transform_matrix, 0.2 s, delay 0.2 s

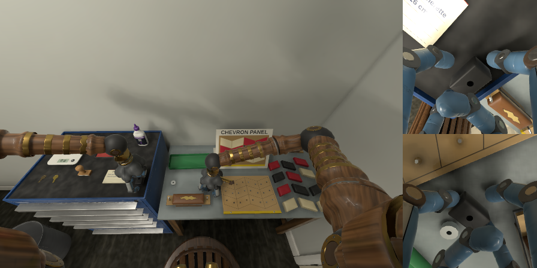R 475 -81 24, 0 -1 -100, -35 94 -1, 47, tips 0 -33 179, 42 0 179, 1 33 179, 26 0 114. L 466 298 183, -1 0 -100, 100 -4 -1, 70, tips 0 45 179, 42 0 179, 0 -44 179, 26 0 114. Base. Camera 116 -3 885, 68 -4 -73, -6 -100 0
right matrix: -0.938 -0.347 0.001 0.475 -0.347 0.938 -0.005 -0.081 0.001 -0.005 -1.000 0.024; gripper: 0.047; thumb: 0.000 -0.033 0.179; index: 0.042 0.000 0.179; middle: 0.001 0.033 0.179; ring: 0.026 0.000 0.114
left matrix: 0.035 0.999 -0.006 0.466 0.999 -0.035 -0.003 0.298 -0.003 -0.006 -1.000 0.183; gripper: 0.070; thumb: 0.000 0.045 0.179; index: 0.042 0.000 0.179; middle: 0.000 -0.044 0.179; ring: 0.026 0.000 0.114
base: 0.000 0.000 0.000

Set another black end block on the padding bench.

right gripper: 0.075; thumb: 0.000 -0.050 0.178; middle: 0.001 0.047 0.178; ring: 0.026 0.000 0.113
left index: 0.042 0.000 0.178; middle: 0.000 -0.045 0.179
